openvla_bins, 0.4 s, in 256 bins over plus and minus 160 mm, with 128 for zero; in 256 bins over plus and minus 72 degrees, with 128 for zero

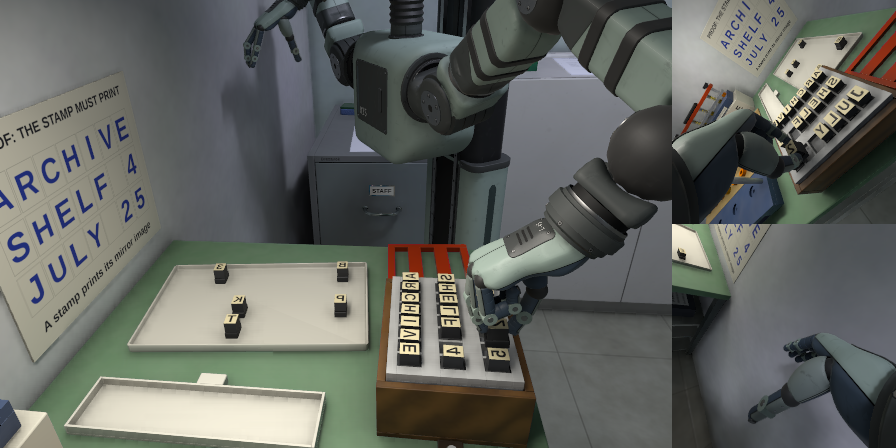R -127 -342 1029, 5 88 47, -93 21 -30, 81, tips 13 -10 103, 18 89 104, 3 90 105, -11 90 102. L 155 95 472, 4 88 46, 99 2 -14, 7, tips 13 -26 104, 14 -52 105, 5 -38 53, -9 -36 47. Base. Camera 425, -5 -88 -47

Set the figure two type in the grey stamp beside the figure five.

128 128 128 128 128 128 255 128 128 128 128 128 128 128 128 128 128 128 128 128 131 129 128 128 128 0 128 128 128 128 128 128 128 128 128 128 128 128 128 128 128
